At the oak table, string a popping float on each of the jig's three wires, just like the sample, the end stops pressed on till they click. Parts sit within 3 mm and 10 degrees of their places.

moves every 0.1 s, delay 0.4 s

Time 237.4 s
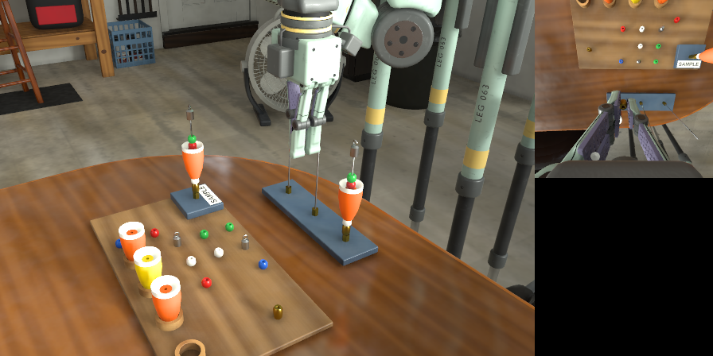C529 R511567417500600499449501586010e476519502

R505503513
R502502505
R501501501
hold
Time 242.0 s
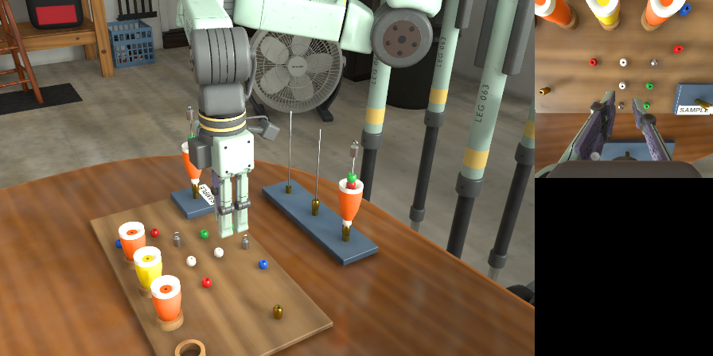C529 R480602410501600501450500586027e470540499

R500500500
R500502500
R500512500
R500521500500500500497
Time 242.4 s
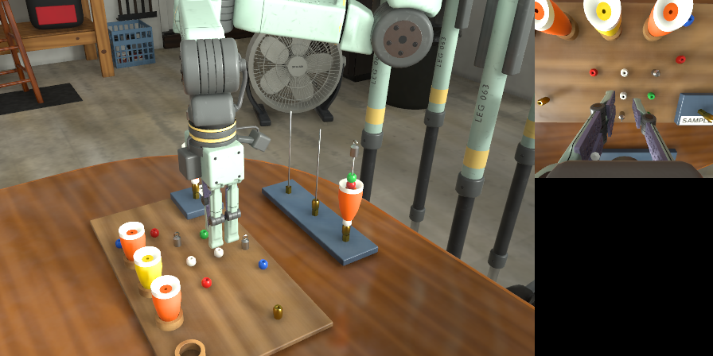C529 R479604409500600500449500586027e470540499

R500520500
R500513500
R500506500
R500502500
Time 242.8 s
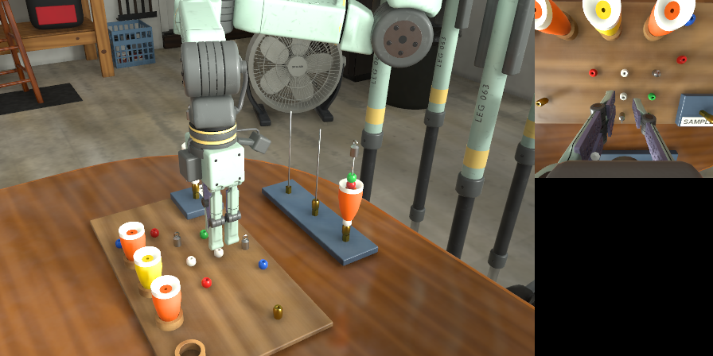C529 R479607409500600500450500586027e470542499

hold
R500500500500500500485
R500500500
hold
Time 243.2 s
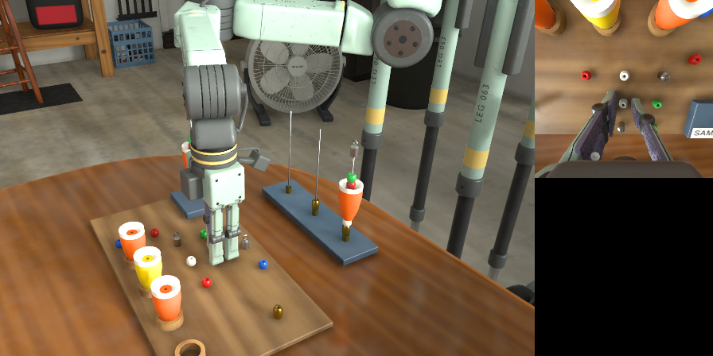C529 R479612409500600500449500586024e470544499

R500501500
hold
hold
hold
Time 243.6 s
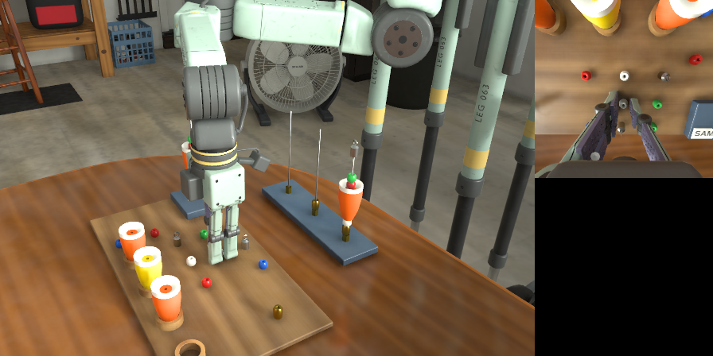C529 R479612409500600500449500586012e470544499

hold
R501490500
R502478501
R506467505
R511460508
R517457512
